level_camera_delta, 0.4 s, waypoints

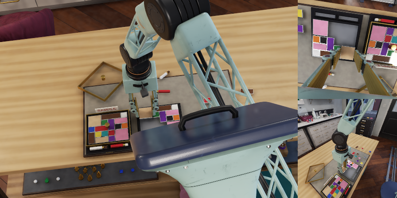R -134 1444 1013, 0 100 0, -100 0 -8, 51. Base. Camera 2301, -7 80 59, 100 8 0

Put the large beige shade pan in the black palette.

R500502503500500500515 B500500500
